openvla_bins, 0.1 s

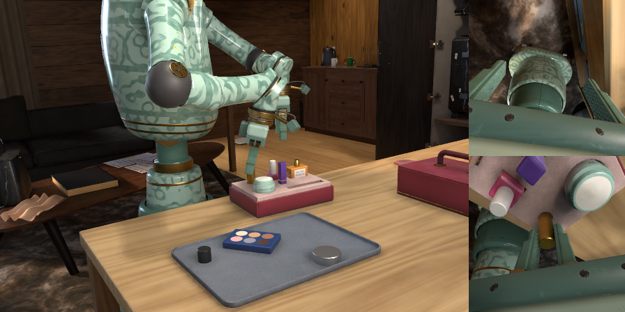R 40 30 1150, -19 95 26, -12 24 -96, 21. L 148 -74 1445, 6 97 24, 2 24 -97, 110. Base. Camera 394, -5 -97 -24

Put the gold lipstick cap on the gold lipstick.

128 130 129 128 128 128 0 128 128 128 128 128 128 255 128 128 128
